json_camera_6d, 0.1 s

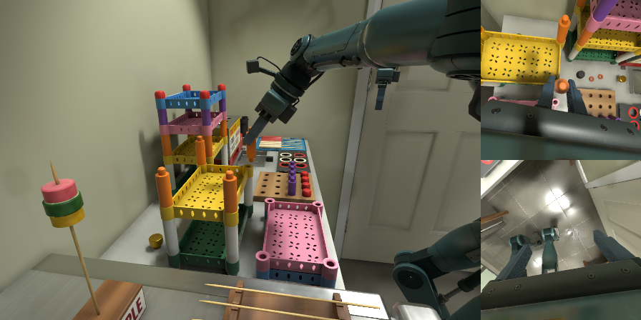R 499 -202 900, 2 93 36, 48 -33 82, 110. L 24 -53 580, -53 71 47, 32 -34 88, 21. Base. Camera 379, -2 -93 -36
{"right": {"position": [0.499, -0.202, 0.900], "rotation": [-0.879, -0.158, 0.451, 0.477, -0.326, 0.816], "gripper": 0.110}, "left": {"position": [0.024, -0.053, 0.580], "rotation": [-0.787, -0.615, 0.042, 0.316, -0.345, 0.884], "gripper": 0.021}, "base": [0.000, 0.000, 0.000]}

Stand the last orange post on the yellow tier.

{"right": {"position": [0.499, -0.202, 0.900], "rotation": [-0.879, -0.158, 0.451, 0.477, -0.326, 0.816], "gripper": 0.110}, "left": {"position": [0.017, -0.046, 0.588], "rotation": [-0.785, -0.618, 0.039, 0.317, -0.346, 0.883], "gripper": 0.000}, "base": [0.000, 0.000, 0.000]}
